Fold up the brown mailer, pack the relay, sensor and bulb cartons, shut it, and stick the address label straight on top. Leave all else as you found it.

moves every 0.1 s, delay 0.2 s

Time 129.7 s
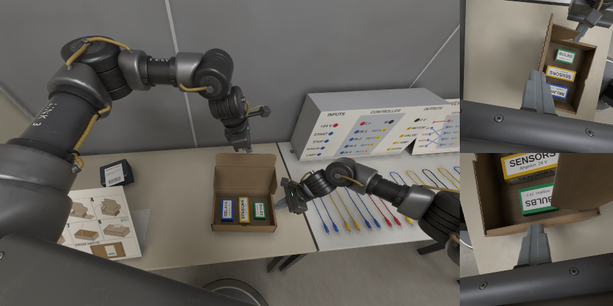C548 R547673334449586501500499600000e620593290 L517612358534593513500514401000e433540349

L499510504
L499511503
L500508500
L500505493
L500504484e502499500
L500506473499501500500e503499500
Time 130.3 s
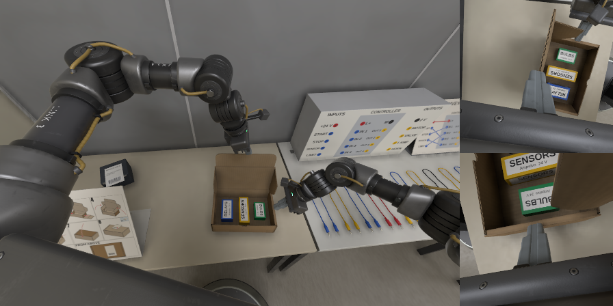C548 R547673334449586501500499600000e620593290 L517616358534593513500514401000e433542350

L500509465499502500500e506502500
L500514464500501500500e508507501
L500519469501501500500e512510501
L500525475502501501500
R501507500 L501531481502500501500
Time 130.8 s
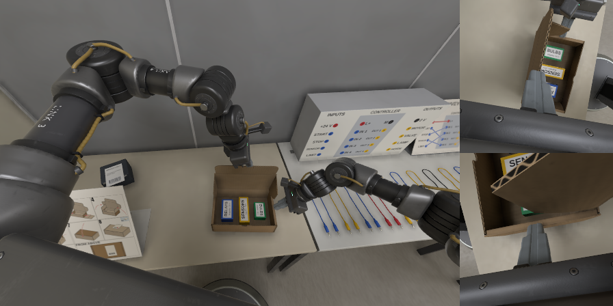C548 R547673334449586501500499600000e620593291 L517617344535593513499515401000e435542350

L501537489503500501500
L501537494504500500500
L501536498504500500500
L501529502503500500500
L501507505499500500500
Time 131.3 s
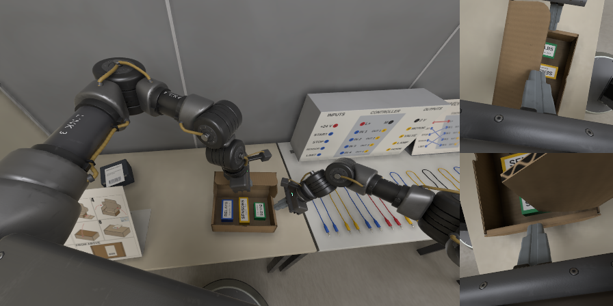C548 R547673334449586501500499600000e621593290 L517631334535592518498520402000e441552350

L500482506494500500500
R500507500 L500466514491500500500
L500463522490500500520
L500468527491500500500e483477499
L501478528492500500540e488484499
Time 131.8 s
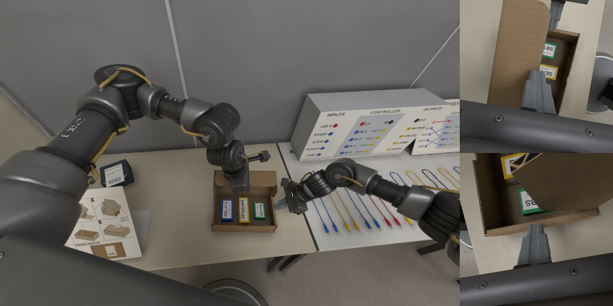C548 R547673334449586501500499600000e620593290 L517630336535593514498516401000e438552350

L501490530492500500500e493492499
L501501532493500500540
L501510526496500500534
L501517514
L500520497
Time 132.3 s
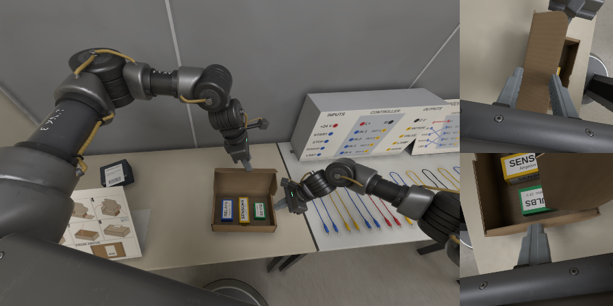C548 R547673334449586501500499600000e620593290 L517620351534594500498501400045e433546350

L500522483
L499526474503500500500
L500531470506500500500
L500537467509500500500
L500541467512500500500
